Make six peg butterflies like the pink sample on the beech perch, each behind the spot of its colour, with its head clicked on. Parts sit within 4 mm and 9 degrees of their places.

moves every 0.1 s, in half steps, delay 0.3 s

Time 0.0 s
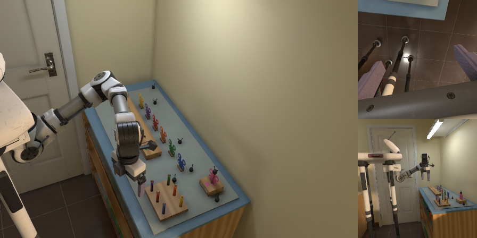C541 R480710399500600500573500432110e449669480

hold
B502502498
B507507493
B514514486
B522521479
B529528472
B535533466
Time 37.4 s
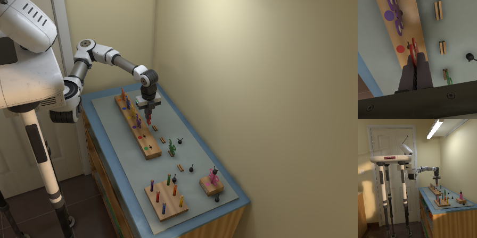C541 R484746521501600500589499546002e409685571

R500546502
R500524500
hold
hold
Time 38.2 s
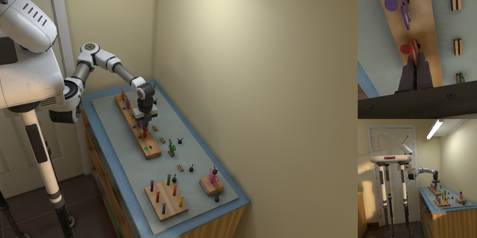C541 R483759517500600500589500545002e412690572

R500518500
R500522500
R500522500
R500516500
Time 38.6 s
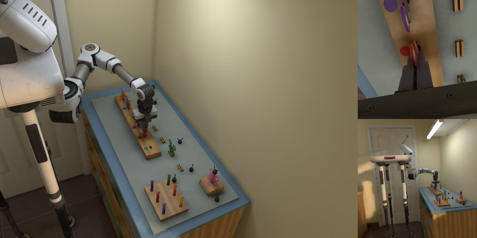C541 R482762517500600500589500545002e412691572

hold
hold
R500500500500500500518
hold
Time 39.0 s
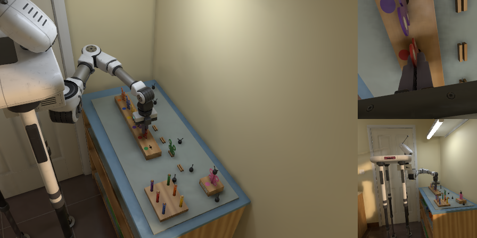C541 R482765517501600500589500545002e412693572

hold
hold
hold
hold
R500498500
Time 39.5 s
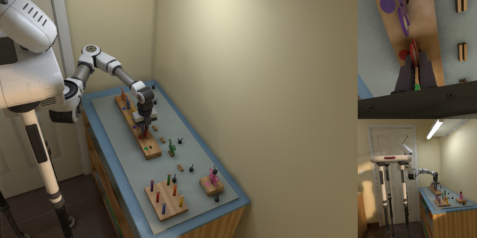C541 R482765517500600500589500545020e412693572

R500486500
R500468500
R500446498e492480499
R507432495
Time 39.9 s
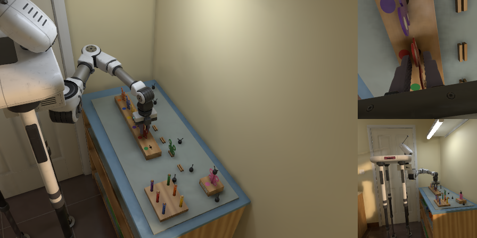C541 R482765517500600500589500545020e412692572

R532436482
R559452466
R582480454498498500500
R589502452
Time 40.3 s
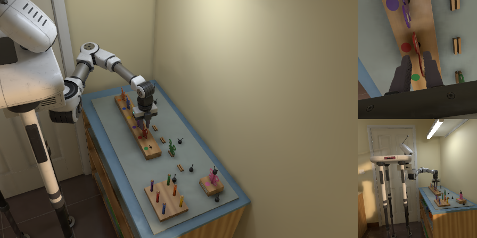C541 R483753517501600500589500545020e414687571

R591514450
R591518450
R584518455
R570520462
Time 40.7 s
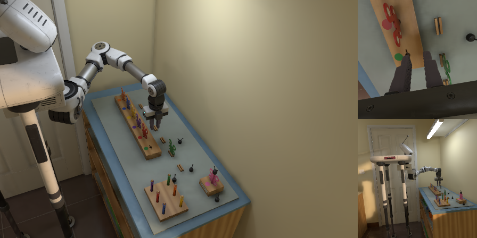C541 R500750508500600499589500546020e434686566

R546524474500500498500
R525526486
R511516496
hold
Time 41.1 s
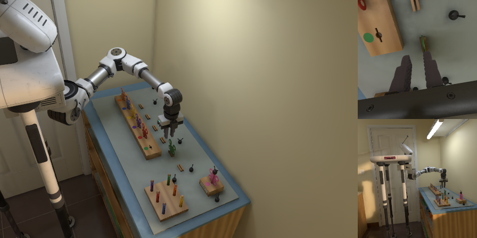C541 R516754499500600499589500546020e450689559

R500500500
hold
R500502500
R500514500
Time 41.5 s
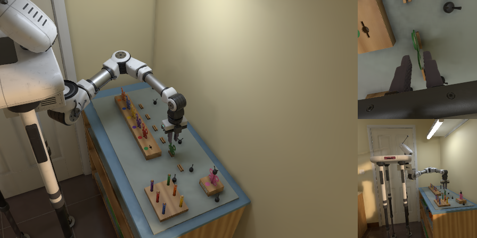C541 R518757498501600499589500546020e451690558

R500528500
R500544500
R500554500
R500554500
R500544500
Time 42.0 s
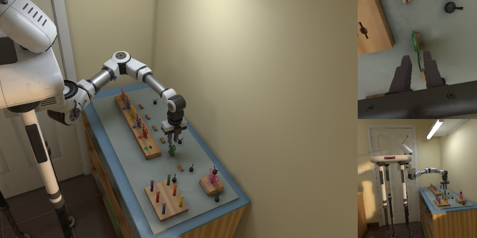C541 R518761498501600499589500546020e451692559

R500526502
hold
R500500500
R500500500502498500480
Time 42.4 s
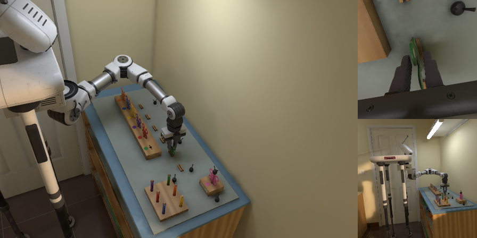C541 R518771498501600499589500546020e452696559

hold
R500500500500500500500
hold
hold
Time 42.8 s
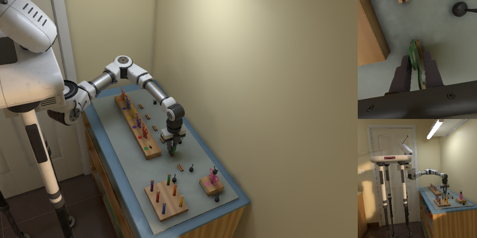C541 R518771498500600500589500547020e453696559

hold
R500498500
R500484500
R498468500
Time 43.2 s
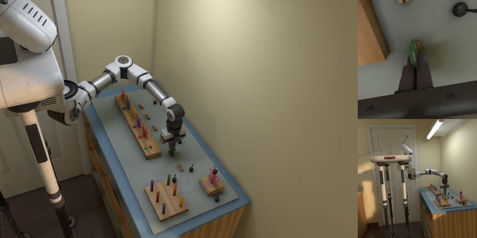C541 R518771498501600500589500546002e452696559

R488448500
R476434499
R455428502
R436426502
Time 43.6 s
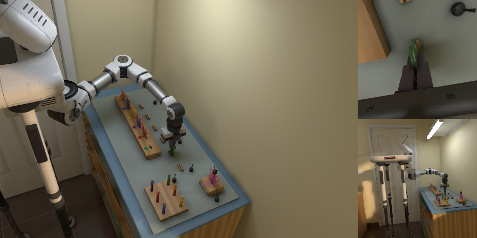C541 R517767498501600500589500546002e451693559

R424428504500502502500
R420436503
R424468504e443488522
R432506503
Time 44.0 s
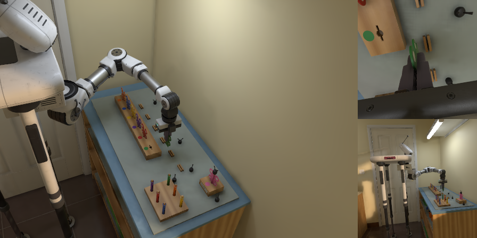C541 R507752499501600500589499546002e441685562

R457544502500500500500
R484564501
R500562500
R502546500
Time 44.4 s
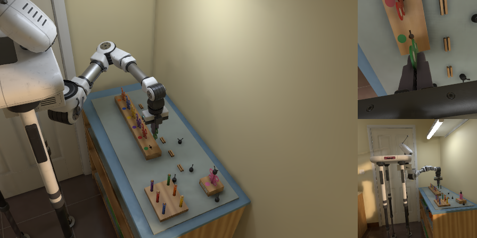C541 R493748499501600500589500545002e432684566

R500524500
hold
hold
hold
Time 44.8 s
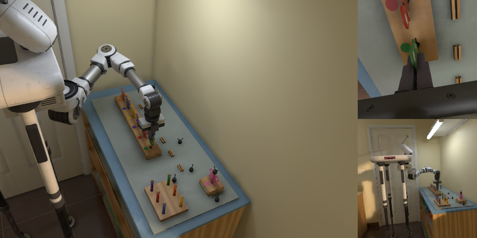C541 R492759499501600500589500545002e433689567

R500506502
R498514502
R498520502
R500520500
R502524500502502500500
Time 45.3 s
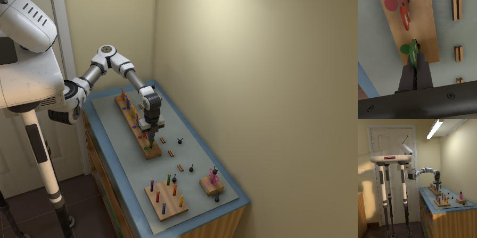C541 R492760499501600500589499545002e433689567

R500526500
R500518500
R500508500
hold
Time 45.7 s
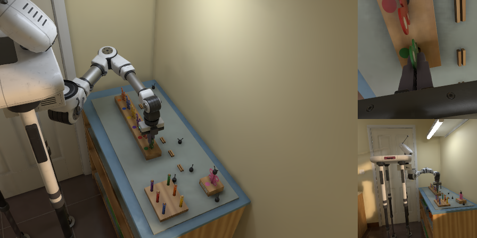C541 R491765500501600500589499545002e434691567

hold
hold
R500500500500500500518
hold
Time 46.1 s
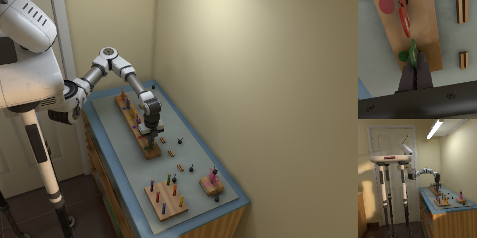C541 R491766500501600500589499545002e434692567

hold
hold
hold
hold
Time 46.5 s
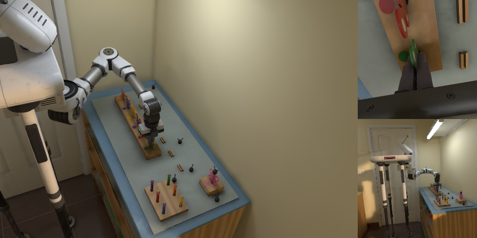C541 R491766500501600500589499545006e434692567

R500492500500500500508
R500476500
R501456496
R503438493
